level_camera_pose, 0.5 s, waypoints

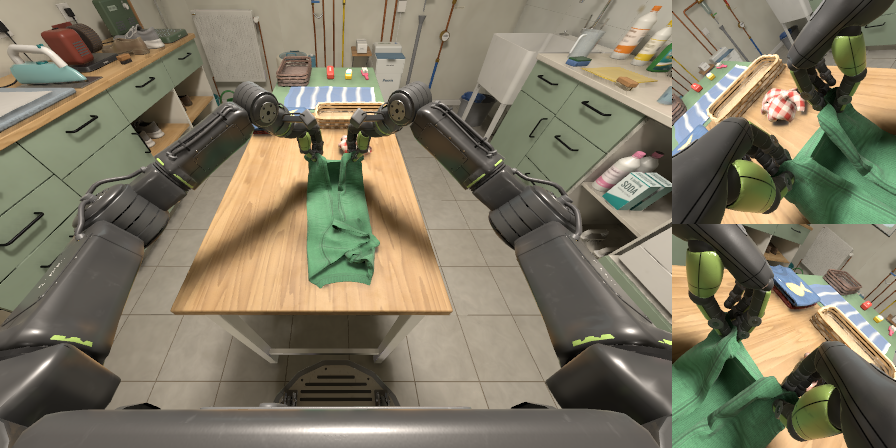R 51 365 549, -15 99 4, -47 -10 88, 0, tips 15 44 122, 16 60 125, 3 57 125, -12 53 122, -28 55 109. L -61 363 541, 15 99 4, -46 11 -88, 0, tips 16 -49 121, 22 -62 126, 4 -56 124, -13 -53 122, -28 -55 109. Base. Head 0 50. Camera 463, 0 77 64, 100 0 0
R513591387485599504453490588000t500500500i500500500m500500500r500500500l500500500 L485591385515599504454511412000t500500500i500500500m500500500r500500500l500500500 B500500500 E500500

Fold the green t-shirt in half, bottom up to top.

R513582379485598510453484587000t504525486i503479491m501492496 L485582377515598511454517413000t503477487i499521492m501507496r500499500l500499500
